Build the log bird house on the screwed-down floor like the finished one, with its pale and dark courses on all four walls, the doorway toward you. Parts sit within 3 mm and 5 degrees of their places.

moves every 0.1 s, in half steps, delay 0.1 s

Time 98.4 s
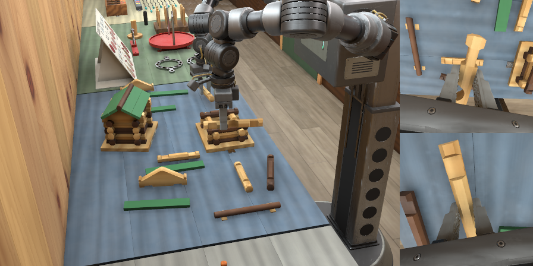C529 R497699697501600499406500467021e512599747 L510659547500600500498500600022e555569511

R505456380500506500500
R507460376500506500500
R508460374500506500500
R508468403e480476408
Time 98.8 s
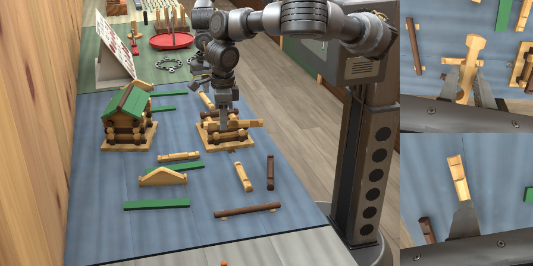C529 R498688674500600500404500471000e505594729 L510659547500600500498500600022e555569511

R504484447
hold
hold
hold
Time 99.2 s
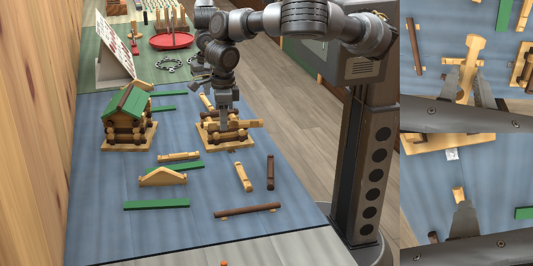C529 R499684661500600500404500473000e502591717 L510659547500600500498500600022e555569511

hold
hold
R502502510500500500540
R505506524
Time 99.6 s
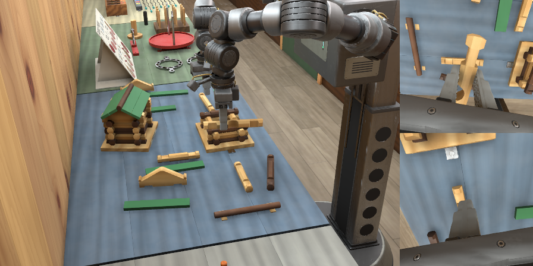C529 R499684662501600500404500473000e502591717 L510659547500600500498500600022e555569511

R507512544
R507514553500502500500
R506514551502502501500
R505510537
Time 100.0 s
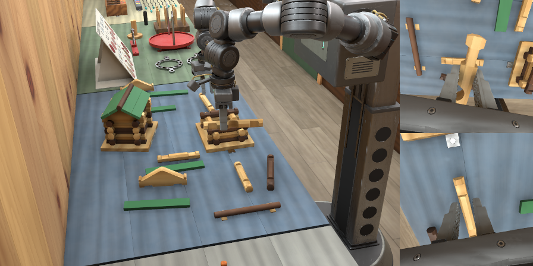C529 R500686668501600500404500473029e503592724 L510659547500600500498500600022e555569511

R504504521
hold
hold
R500500500
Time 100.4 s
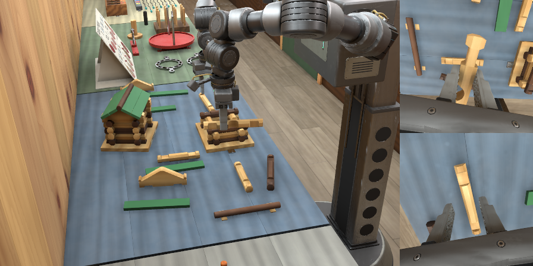C529 R500687674500600500404500474040e504593728 L510659547500600500498500600022e555569511

hold
R498514505
R495540517
R493564530
R490576537
R490570533
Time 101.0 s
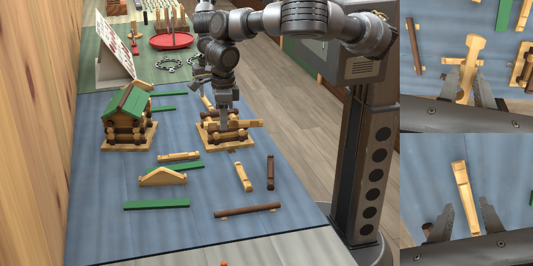C529 R500694676500600501404501474040e505598730 L510659547500600500498500600022e555569511

R493554521499500502500
R499532508
hold
hold
